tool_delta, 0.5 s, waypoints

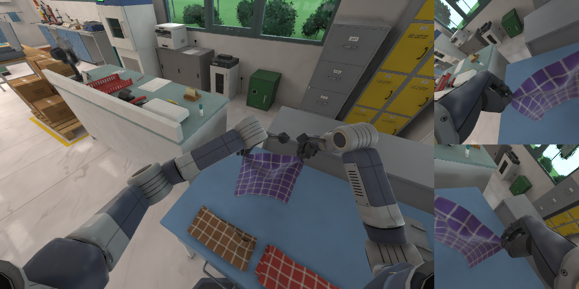R 332 469 410, 0 100 0, 9 0 100, 0, tips 18 46 121, 23 59 125, 4 54 124, -12 52 121, -27 54 110. L 111 470 429, 1 100 0, -8 0 -100, 0, tips 18 -47 122, 22 -59 127, 5 -50 123, -13 -47 122, -28 -50 109. Base. Head 0 44. Camera 1562, 0 70 72, 100 0 0

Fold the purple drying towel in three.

R495466500500499530500t503527483i497479491m500494497r500500500l500500500 L513474500499500531500t502472483i497528488m500506497r500500500l500500500 B500500500
